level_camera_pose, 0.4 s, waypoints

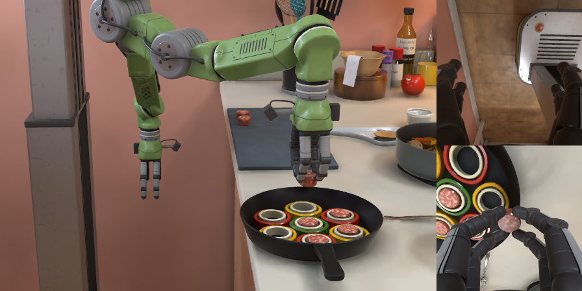R 173 466 1258, 0 100 1, -13 -1 99, 7, tips 19 -11 146, 18 12 146, -18 11 146, -18 -12 146. L -201 777 1986, 0 100 0, 4 0 -100, 126, tips 18 74 147, 18 -74 147, -18 -74 147, -18 74 147. Base. Camera 1455, 0 31 95, 100 0 0
R543616564500600501487499599007t500500500i500500500m500500500r500500500 L450694747500600500504500400126t500500500i500500500m500500500r500500500 B500500500

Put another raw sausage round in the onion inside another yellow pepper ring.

R541618555500600500487500599000t499502500i500496499m500496499r500505499
